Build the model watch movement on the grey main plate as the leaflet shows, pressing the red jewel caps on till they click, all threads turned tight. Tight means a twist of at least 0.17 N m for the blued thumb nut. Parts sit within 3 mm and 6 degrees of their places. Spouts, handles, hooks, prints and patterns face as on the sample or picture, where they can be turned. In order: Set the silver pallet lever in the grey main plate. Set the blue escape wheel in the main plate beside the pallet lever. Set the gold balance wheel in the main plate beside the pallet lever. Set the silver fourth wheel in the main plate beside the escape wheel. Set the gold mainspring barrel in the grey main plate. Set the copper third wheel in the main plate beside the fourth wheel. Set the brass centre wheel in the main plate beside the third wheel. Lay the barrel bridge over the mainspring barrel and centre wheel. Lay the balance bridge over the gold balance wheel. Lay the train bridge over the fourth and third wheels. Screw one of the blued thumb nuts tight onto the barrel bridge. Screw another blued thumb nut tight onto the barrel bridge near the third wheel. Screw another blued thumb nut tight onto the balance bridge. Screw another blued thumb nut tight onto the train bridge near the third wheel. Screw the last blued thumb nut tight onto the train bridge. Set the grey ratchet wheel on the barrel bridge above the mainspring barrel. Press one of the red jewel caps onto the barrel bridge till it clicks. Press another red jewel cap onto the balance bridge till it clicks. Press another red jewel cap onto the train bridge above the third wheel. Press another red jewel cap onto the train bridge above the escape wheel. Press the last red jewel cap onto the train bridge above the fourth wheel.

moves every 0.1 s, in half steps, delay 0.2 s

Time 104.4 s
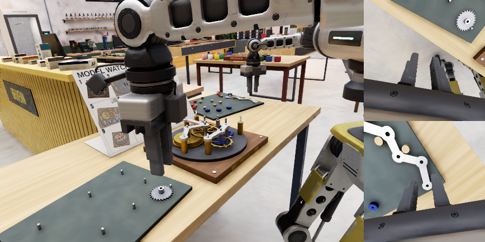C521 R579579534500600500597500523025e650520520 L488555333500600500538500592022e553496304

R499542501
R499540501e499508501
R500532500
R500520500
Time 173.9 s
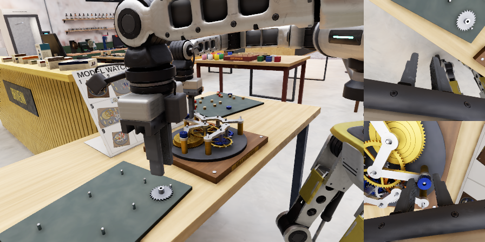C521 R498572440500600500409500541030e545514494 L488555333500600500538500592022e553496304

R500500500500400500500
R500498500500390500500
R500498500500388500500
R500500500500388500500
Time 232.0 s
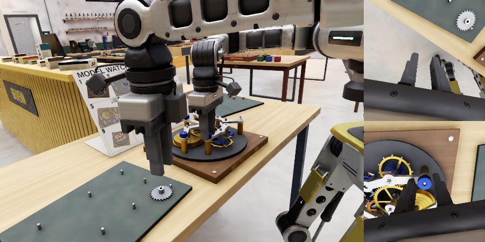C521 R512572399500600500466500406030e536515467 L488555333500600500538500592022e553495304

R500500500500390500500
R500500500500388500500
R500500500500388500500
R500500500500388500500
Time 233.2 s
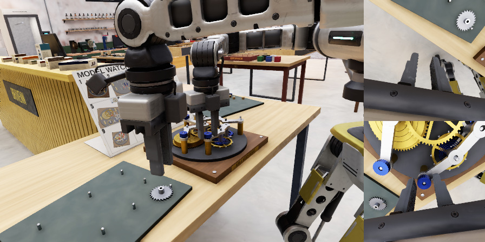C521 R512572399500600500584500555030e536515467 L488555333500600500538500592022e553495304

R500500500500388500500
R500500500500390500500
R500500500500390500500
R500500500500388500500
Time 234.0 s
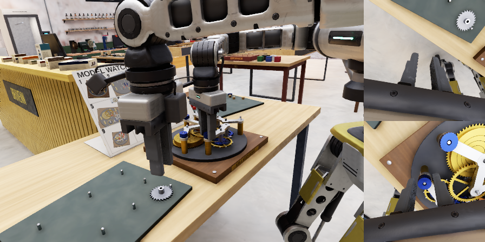C521 R512572399500600500438500578030e536515467 L488555333500600500538500592022e553495304

R500500500500458500500
hold
hold
R500500500500500500470
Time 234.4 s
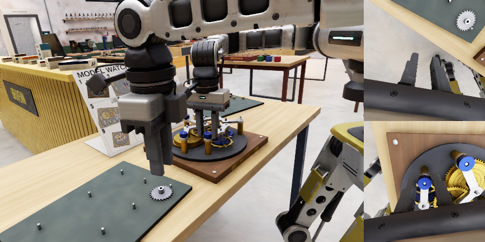C521 R512572399500600500412500548030e536515467 L488555333500600500538500592022e553495304

hold
hold
hold
R500500500500526500500
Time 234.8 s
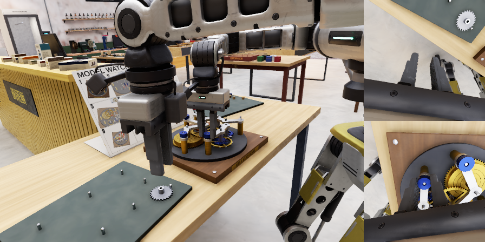C521 R512572399500600500412500548021e536515467 L488555333500600500538500592022e553495304

R500500500500570500500
R500500500500600500500
R500500500500610500500
R500500500500612500500e499492499
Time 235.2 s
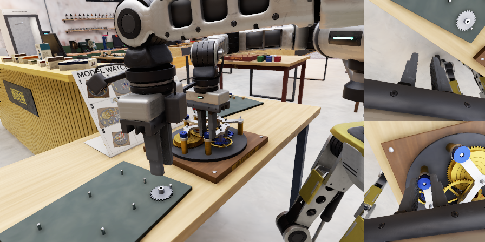C521 R512572399500600500441500581021e536515467 L488555333500600500538500592022e553495304

R500500500500612500500
R500500500500612500500
R500500500500612500500
R501500499500610500500
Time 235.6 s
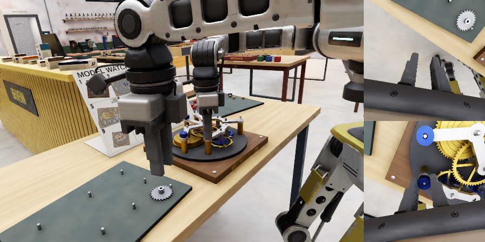C521 R512572399500600500520500598021e536514467 L488555333500600500538500592022e553496304

R501500499500610500500
R501500499500612500500
R501500499500612500500
R501500499500612500500
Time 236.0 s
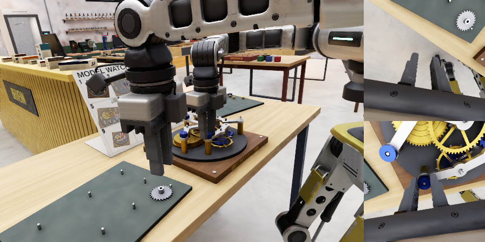C521 R512572399500600500591500542021e536514467 L488555333500600500538500592022e553496304

R500500500500612500500
R500500500500612500500
R500500500500612500500
R500500500500610500500
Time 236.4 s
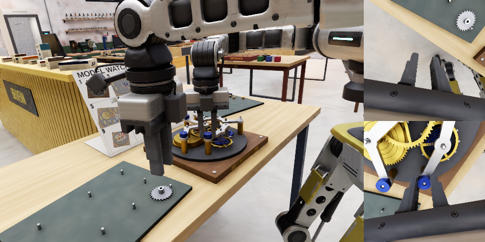C521 R512572399500600500592500461021e536515467 L488555333500600500538500592022e553496304

R500500500500610500500
R500500500500612500500
R500500500500612500500
R500500500500614500500
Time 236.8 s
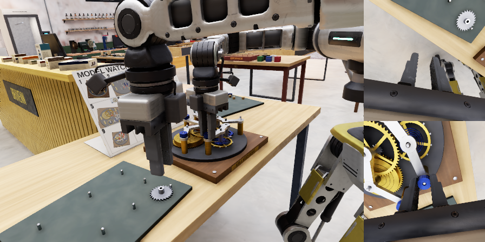C521 R512572399500600500544500410021e536515467 L488555333500600500538500592022e553496304

R500500500500616500500
R500500500500590500500
R500500500500544500500
R500500500500514500500
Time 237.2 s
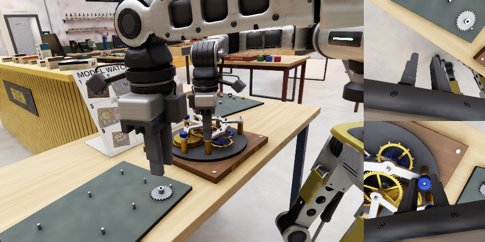C521 R512572399500600500470500405022e536515467 L488555333500600500538500592022e553496304

hold
hold
R500500500500536500500
R500500500500572500500
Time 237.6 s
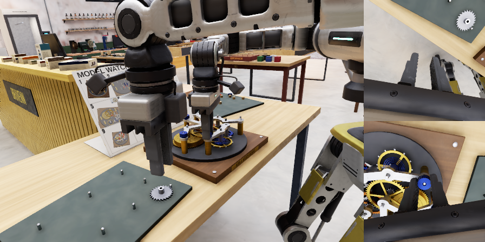C521 R512572399500600500464500407021e536515467 L488555333500600500538500592022e553496304

R500500500500586500500
R499500501500584500500
R499500501500554500500
R500500500500520500500
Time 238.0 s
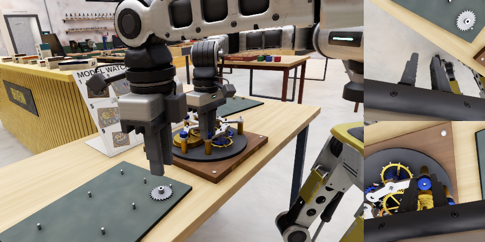C521 R512572399500600500417500444022e536515467 L488555333500600500538500592022e553496304

hold
hold
R500500500500502500510
R500500500500502500509
hold
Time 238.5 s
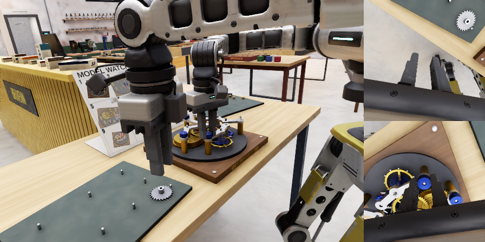C521 R512572399500600500415500447022e536515468 L488555333500600500538500592022e553496304

hold
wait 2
R501476501
R503454506500498500500
R506454520500492500500
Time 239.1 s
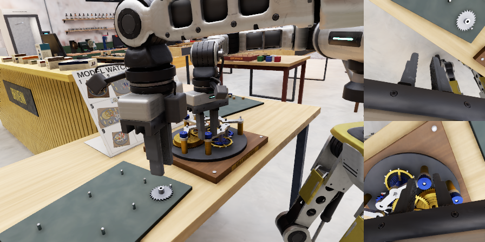C521 R512572399500600500415500448031e536515468 L488555333500600500538500592022e553496304

R511470541501486499500
R517484566500476500500
R523494586500468500500
R526500600500464500500e535492597
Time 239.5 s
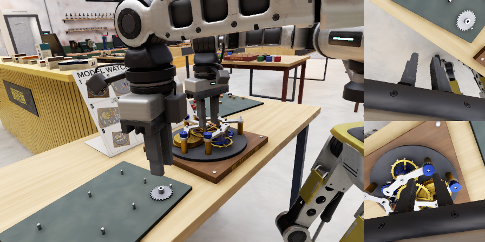C521 R514563408500600500421500439031e538511476 L488555333500600500538500592022e553496304

R528502604501462499500e543496599
R529500605501462499500
R529500605501462499500
R529500608500462500500
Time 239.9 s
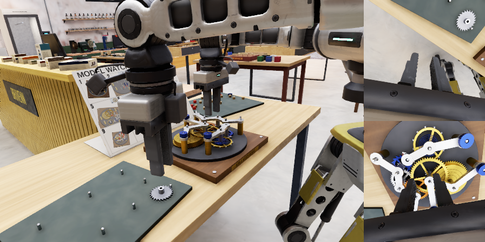C521 R520563427500600500438500422031e547511497 L488554333500600500538500592022e553495304

R528500607500462500500
R529500605501462499500
R529500605501462499500
R529500605500462500500
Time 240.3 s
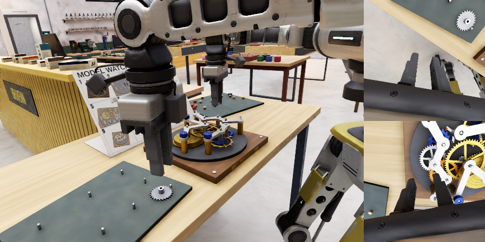C521 R526563450500600500463499407031e564512516 L488555333500600500538500592022e553495304

R528500607500462500500
R525500604501462499500
R521500600503462500500
R511500593501462501500
